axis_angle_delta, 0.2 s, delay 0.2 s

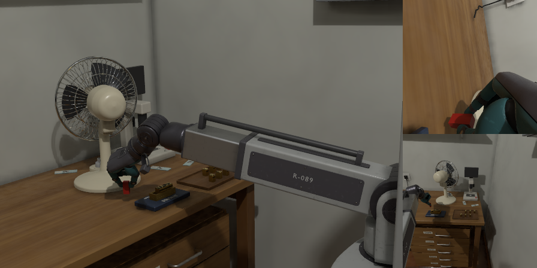R 770 127 62, 27 -45 -85, 87 50 1, 0, tips 15 34 122, 16 63 122, 7 34 78, -8 30 71, -18 31 63. Camera -311 1101 557, 62 -75 -24, -78 -63 -3

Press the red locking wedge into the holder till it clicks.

position: -1.3 -0.7 1.9; rotation: 0.10 -0.34 -0.93 6.5; thumb: 0.1 0.5 -0.1; index: 0.1 -0.5 -0.1; middle: 0.0 0.0 0.0; ring: 0.0 -0.1 -0.1; little: 0.1 0.0 0.1
